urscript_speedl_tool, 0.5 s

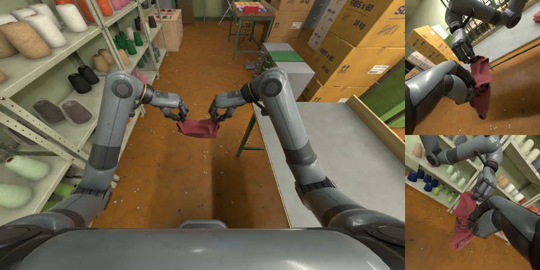R 61 388 367, -21 98 4, -97 -21 15, 0, tips 18 44 121, 24 58 125, 6 56 125, -13 50 121. L -92 388 368, 20 98 4, -95 21 -24, 0, tips 14 -46 119, 25 -59 124, 6 -58 124, -13 -53 121. Base. Head 0 53. Camera 662, 0 80 60, 100 0 0

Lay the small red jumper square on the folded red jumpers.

speedl(in_tool([0.000, 0.000, 0.000, 0.00, 0.00, 0.00]), a=5) # right
rq_move(255) # right
set_thumb([0.000, 0.000, 0.000]) # right
set_index([0.000, 0.000, 0.000]) # right
set_middle([0.000, 0.000, 0.000]) # right
set_ring([0.000, 0.000, 0.000]) # right
speedl(in_tool([0.000, 0.000, 0.000, 0.00, 0.00, 0.00]), a=5) # left
rq_move(255) # left
set_thumb([0.000, 0.000, 0.000]) # left
set_index([0.000, 0.000, 0.000]) # left
set_middle([0.000, 0.000, 0.000]) # left
set_ring([0.000, 0.000, 0.000]) # left
set_base([-0.305, 0.000, 0.002])
set_head([0.00, 0.00])
